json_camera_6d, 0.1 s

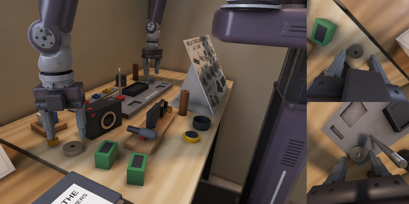R -11 -158 1010, -5 92 40, -84 18 -52, 58. L -212 74 472, -3 92 38, -99 3 -14, 61. Base. Camera 331, 5 -92 -40
{"right": {"position": [-0.011, -0.158, 1.010], "rotation": [0.546, 0.359, -0.757, -0.836, 0.182, -0.517], "gripper": 0.058}, "left": {"position": [-0.212, 0.074, 0.472], "rotation": [0.141, 0.384, -0.912, -0.989, 0.027, -0.142], "gripper": 0.061}, "base": [0.000, 0.000, 0.000]}

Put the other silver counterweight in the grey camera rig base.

{"right": {"position": [-0.011, -0.158, 1.010], "rotation": [0.546, 0.359, -0.757, -0.836, 0.182, -0.518], "gripper": 0.058}, "left": {"position": [-0.212, 0.077, 0.475], "rotation": [0.141, 0.387, -0.911, -0.989, 0.024, -0.143], "gripper": 0.061}, "base": [0.000, 0.000, 0.000]}
